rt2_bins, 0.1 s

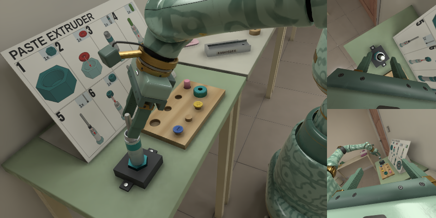R 400 -96 328, 36 93 -7, 92 -37 -16, 110. L 534 536 145, 39 26 -88, 57 -82 1, 53. Base. Camera 316 859 478, 32 -71 -63, -94 -34 -9

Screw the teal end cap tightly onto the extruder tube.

0 128 128 128 128 128 128 0 120 115 128 123 131 140 125 128 128 128
